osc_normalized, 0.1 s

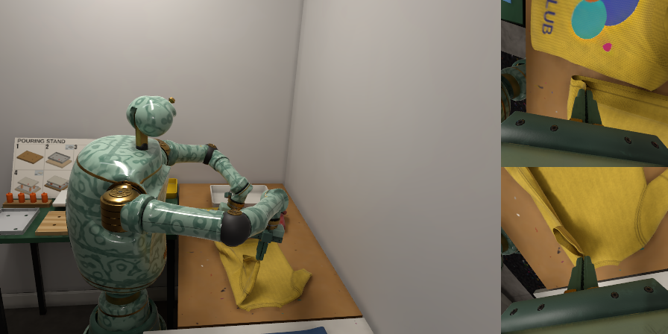R 485 -62 133, -16 -3 -99, 99 -2 -16, 2. L 361 224 56, -28 -4 -96, 95 14 -28, 2. Base. Camera 357 -1231 878, 6 94 -34, 100 -4 7

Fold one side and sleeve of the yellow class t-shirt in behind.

[0.051, 0.011, -0.037, -0.007, 0.014, -0.001, 1.00, 0.018, 0.004, -0.009, -0.001, 0.008, 0.003, 0.99, 0.000, 0.000, 0.000]
